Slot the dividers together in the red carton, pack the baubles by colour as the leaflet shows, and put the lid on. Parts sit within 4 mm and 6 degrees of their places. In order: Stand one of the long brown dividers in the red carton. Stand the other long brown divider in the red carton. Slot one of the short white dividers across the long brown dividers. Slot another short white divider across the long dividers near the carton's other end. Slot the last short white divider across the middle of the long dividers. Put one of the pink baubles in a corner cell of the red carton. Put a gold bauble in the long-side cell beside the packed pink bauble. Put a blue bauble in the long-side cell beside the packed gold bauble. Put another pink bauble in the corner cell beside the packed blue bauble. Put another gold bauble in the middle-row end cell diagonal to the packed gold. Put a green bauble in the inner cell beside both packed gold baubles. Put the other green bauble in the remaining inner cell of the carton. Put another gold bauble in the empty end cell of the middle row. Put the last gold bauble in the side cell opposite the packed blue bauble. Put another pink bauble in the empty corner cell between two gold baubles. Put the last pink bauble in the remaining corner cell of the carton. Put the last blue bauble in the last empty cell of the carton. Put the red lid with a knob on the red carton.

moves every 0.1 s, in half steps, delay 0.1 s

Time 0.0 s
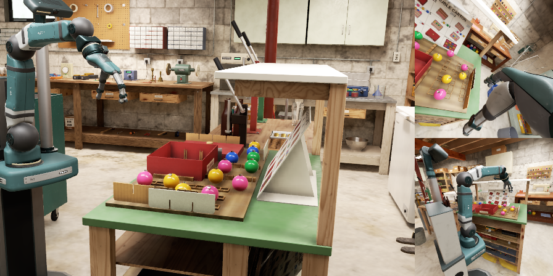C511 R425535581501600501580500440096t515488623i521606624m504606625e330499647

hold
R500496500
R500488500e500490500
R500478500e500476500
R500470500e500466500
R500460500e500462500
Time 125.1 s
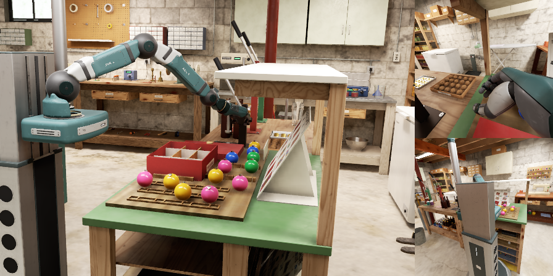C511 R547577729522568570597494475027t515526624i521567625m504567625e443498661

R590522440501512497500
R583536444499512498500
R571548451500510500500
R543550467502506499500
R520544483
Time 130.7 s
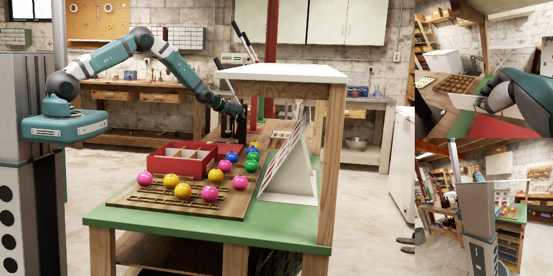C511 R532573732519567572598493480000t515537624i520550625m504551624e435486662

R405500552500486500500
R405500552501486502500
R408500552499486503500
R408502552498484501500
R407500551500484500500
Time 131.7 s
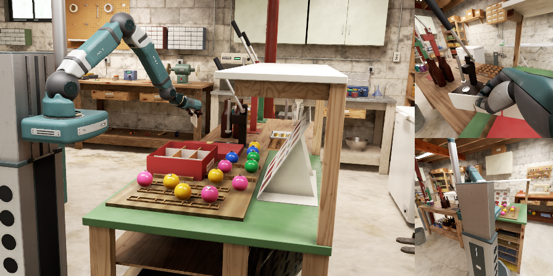C511 R481573758498567574599493509000t515537624i520550625m504551624e416475672

R407500551501482502500
R407500551501482502500
R407498551500482500500
R406500549500482500500
R406500549500482500500
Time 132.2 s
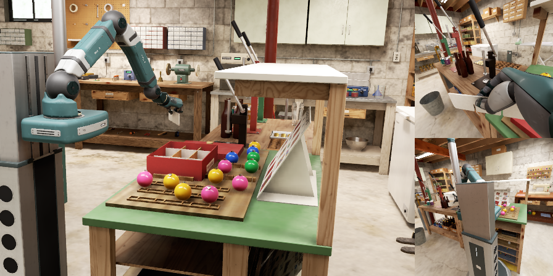C511 R456573771486567573597493525000t515537624i520550625m504551624e407473677

R406500549500482500500
R406500549500482500500
R407502551500482500500
R407502551501482502500
R409504547501484502500
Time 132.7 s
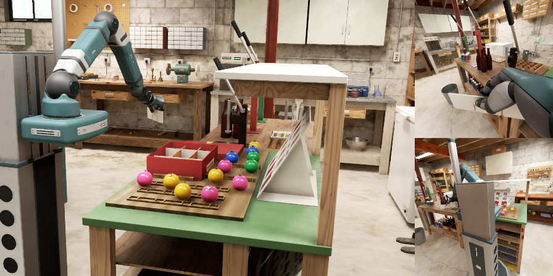C511 R431573784474567570591493541000t515537624i520550625m504551624e398474682

R416506543500484500500
R434508534500488500500
R453510523500492500500
R474506511500496500500
hold
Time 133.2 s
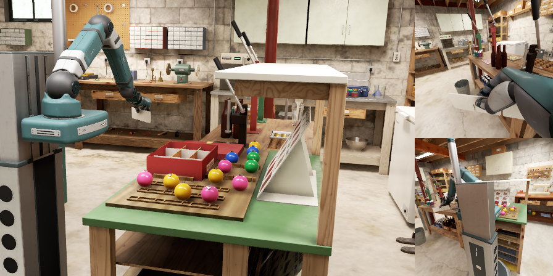C511 R415576792467567566586493550000t515537624i520550625m504551624e393477687

hold
R500498500500500500500t500513496i500492497m501496498
R502496499
R514488492500502500500
R530480484500506500500
R555480472500510500500
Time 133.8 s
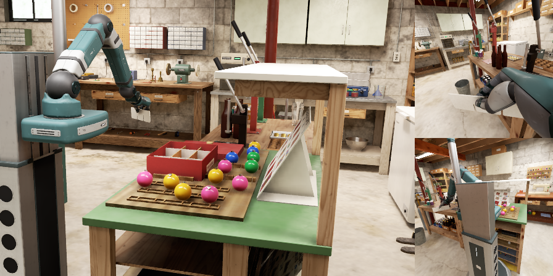C511 R417574790468567567587494549000t515537624i521550625m504552625e394475685

R579484458500516500500
R592490450500518500500
R593496449500518500500
R596498450500518500500
R598500449500520500500
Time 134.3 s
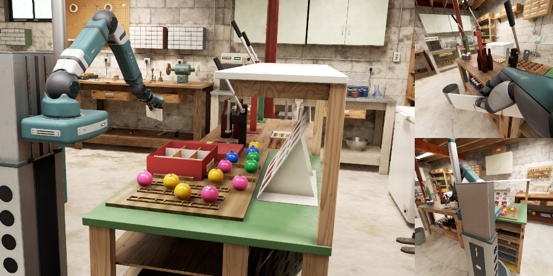C511 R439571779478567571593494535000t515537624i521550625m504552625e402472679

R596500446500520500500
R595500444500518500500
R594502442500518500500
R593502438500520500500
R591502434500520500500
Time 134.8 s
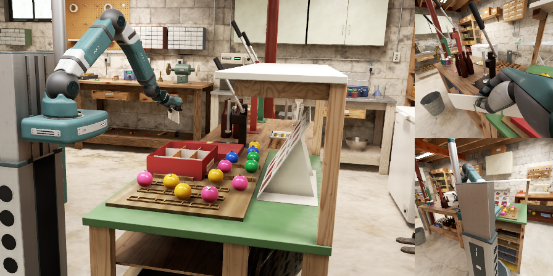C511 R465571765490567574598494518000t515537624i521550625m505552625e411472673

R588500432500518500500
R584500429500518500500
R582500426500518500500
R580502423500518500500
R579502421500518500500
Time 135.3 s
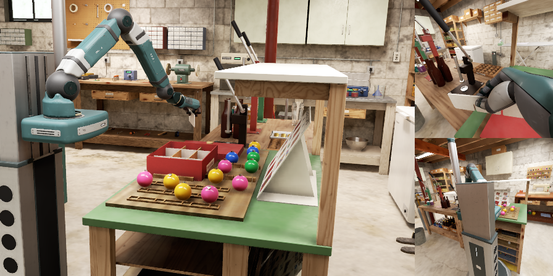C511 R489571746504567575600494500000t515537624i521550625m505552625e419472666

R574502417500518500500
R570500414500518500500
R566500412500518500500
R563500407500518500500
R558502405500518500500t501514495i499493497m500495497
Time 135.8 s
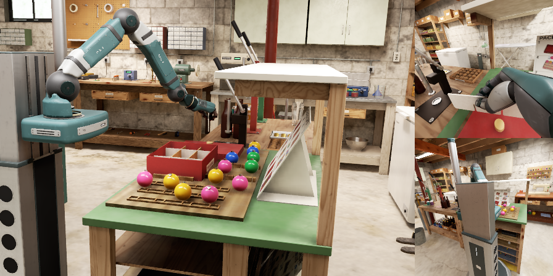C511 R508572724516567573598494483000t515537624i521550625m505552625e425472657

R555502405500518500500
R551502402500520500500
R549502399500520500500
R544500397500518500500
R541500397500518500500
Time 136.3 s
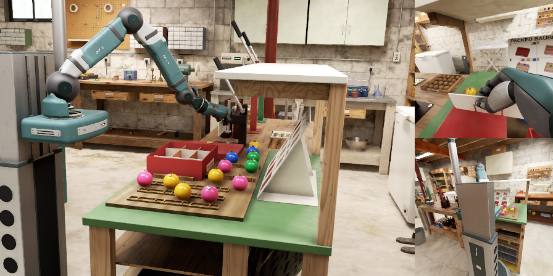C511 R523572698529566569594495465000t515538624i521550625m504552624e430472647

R537500394500518500500
R535502394500520500500
R530502394500518500500
R525502392500518500500
R521500390500520500500
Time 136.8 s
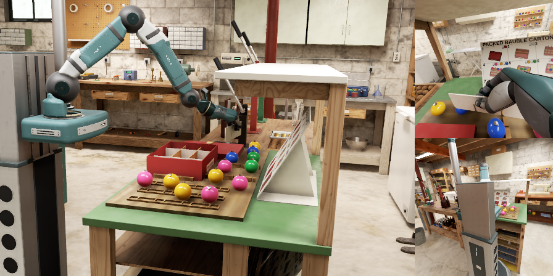C511 R532573670541567562586495449000t515538624i521550625m504552624e433472637

R516502390500520500500
R512502391500518500500
R509502390500518500500
R506502389500520500500
R504502389500520500500
